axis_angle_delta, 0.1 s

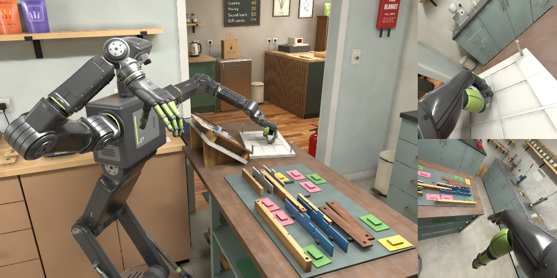R 357 -297 398, 0 0 -100, 100 0 0, 96, tips 15 -12 123, 21 106 124, 4 106 125, -13 107 122, -28 104 102. L 444 605 29, 0 2 -100, -79 -62 -1, 0, tips 14 -41 123, 22 -52 124, 6 -54 124, -10 -41 62, -21 -39 56. Base. Camera 824 -1006 687, -39 85 -36, 91 41 -3

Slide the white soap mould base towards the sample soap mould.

right position: 0.1 0.0 0.0
left position: 1.2 -1.4 0.0; rotation: -0.63 -0.64 -0.44 0.6; thumb: 0.1 0.0 0.0; index: 0.2 -0.3 0.1; middle: 0.0 0.0 0.0; ring: 0.0 0.0 0.0; little: 0.0 0.0 0.1
base: 0.0 0.0 0.0
